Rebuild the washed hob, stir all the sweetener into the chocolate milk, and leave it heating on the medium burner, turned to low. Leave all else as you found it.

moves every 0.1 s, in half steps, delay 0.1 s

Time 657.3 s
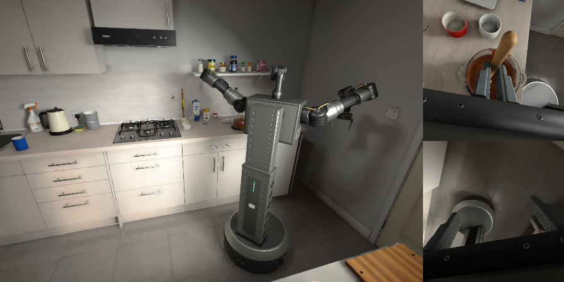C523 R760635638500600500581500442110e748552580 L568615742565574519528500404011e490540680

hold
L500502503
R499500502
hold
hold
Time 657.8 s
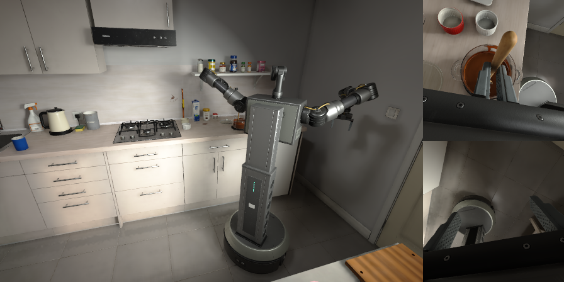C523 R760636639500600500581500442110e748552580 L567616741564575518527500404011e489539677

hold
hold
hold
L540500470e510488503
L581500449e524486518
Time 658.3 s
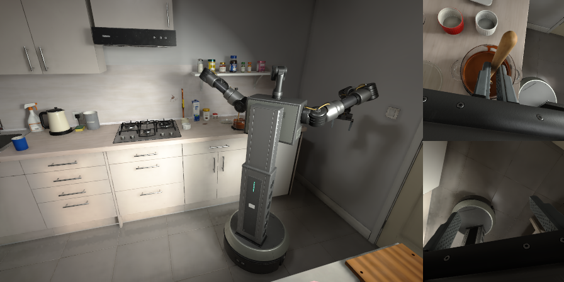C523 R760636638500600500581500442110e748552580 L568615740564575518527500404011e489539677

L608498474e547486548
L600498531e564492571
L554500584
L499502607
L433500582
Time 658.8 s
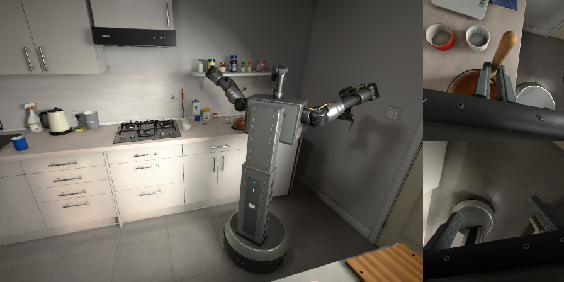C523 R761636638500600500581500442110e748552580 L588615744564575518527500404011e500536689

L397498527
L403496459
L442496411e444490422
L510498397
L566500420
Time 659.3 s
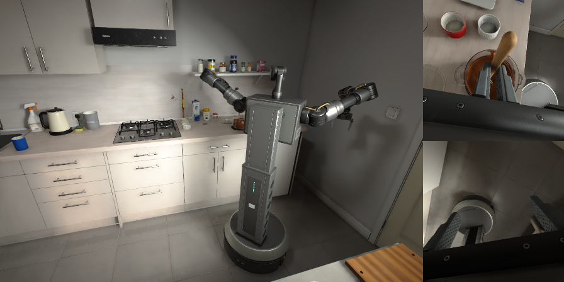C523 R760636638500600500581500442110e748552580 L569615741565574519528500404011e491540681

L598502477
L596502535500500500500e565492570
L553502585
R498498503 L495500602
L434498578
